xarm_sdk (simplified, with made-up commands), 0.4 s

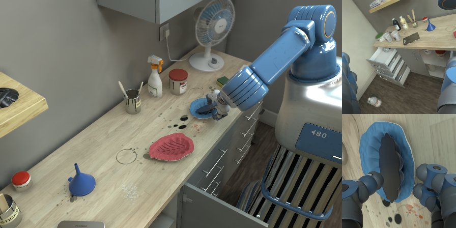R 24 -448 66, -35 -40 -84, 39 76 -52, 38, tips 0 -31 116, 15 30 117, -15 30 117. L 375 95 491, 51 -83 -23, -82 -39 -42, 115, tips 0 72 116, 15 -71 117, -15 -71 117. Camera 1006 -164 912, -67 -34 -66, -46 89 1
right.set_servo_cartesian([23.5, -447.8, 66.2, -148.2, -6.4, 149.1])
right.set_gripper_position(285)
right.move_thumb(0.0, -31.1, 115.9)
right.move_index(15.1, 29.9, 117.1)
right.move_middle(-15.1, 30.1, 117.1)
left.set_servo_cartesian([375.2, 94.6, 491.2, -118.4, -61.5, -123.0])
left.set_gripper_position(850)
left.move_thumb(0.0, 72.0, 115.6)
left.move_index(15.2, -70.7, 117.3)
left.move_middle(-15.2, -70.7, 117.3)

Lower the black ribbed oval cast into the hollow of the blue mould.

right.set_servo_cartesian([25.1, -446.0, 65.7, -150.2, -6.8, 149.3])
right.set_gripper_position(289)
right.move_thumb(0.0, -31.4, 115.2)
right.move_index(15.1, 30.5, 117.3)
right.move_middle(-15.1, 30.2, 116.7)
